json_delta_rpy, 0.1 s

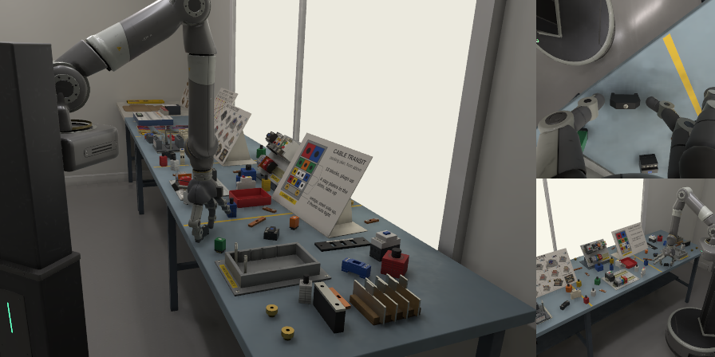R 373 -219 29, 7 1 -100, 99 11 7, 71, tips 0 -48 176, 30 124 157, 0 46 178, -30 125 157. Base. Camera -795 -907 608, 89 36 -29, 38 -92 3

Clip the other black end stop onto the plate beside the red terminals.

{"arm": {"thumb": {"thumb_x": 0.0, "thumb_y": 1.4, "thumb_z": 0.0}, "middle": {"middle_x": 0.0, "middle_y": -2.2, "middle_z": 0.0}}}
